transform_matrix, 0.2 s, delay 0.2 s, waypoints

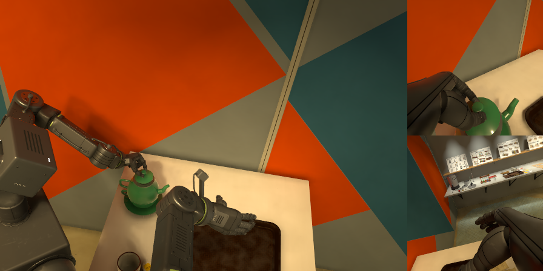R 516 -225 1241, 69 40 -60, 43 -90 -10, 81, tips 13 -10 103, 18 89 104, 3 90 105, -11 90 102, -24 88 86. L 511 248 892, 34 -42 -84, -77 -64 1, 6, tips 12 -28 104, 13 -54 105, 5 -38 53, -9 -36 47, -18 -35 43. Base. Camera 23 -654 2092, 46 56 -69, 83 -55 11
right matrix: 0.575 0.434 0.693 0.516 0.194 -0.896 0.400 -0.225 0.795 -0.095 -0.600 1.241; gripper: 0.081; thumb: 0.013 -0.010 0.103; index: 0.018 0.089 0.104; middle: 0.003 0.090 0.105; ring: -0.011 0.090 0.102; little: -0.024 0.088 0.086
left matrix: 0.538 -0.770 0.342 0.511 -0.643 -0.638 -0.424 0.248 0.545 0.008 -0.838 0.892; gripper: 0.006; thumb: 0.012 -0.028 0.104; index: 0.013 -0.054 0.105; middle: 0.005 -0.038 0.053; ring: -0.009 -0.036 0.047; little: -0.018 -0.035 0.043
base: 0.000 0.000 0.000

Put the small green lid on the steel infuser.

right matrix: 0.574 0.434 0.694 0.516 0.194 -0.896 0.400 -0.225 0.795 -0.095 -0.599 1.240
left matrix: 0.539 -0.770 0.341 0.511 -0.645 -0.638 -0.421 0.248 0.542 0.006 -0.840 0.880; thumb: 0.013 -0.026 0.104; index: 0.013 -0.055 0.105; ring: -0.009 -0.035 0.047; little: -0.018 -0.034 0.043
base: 0.000 0.000 -0.001
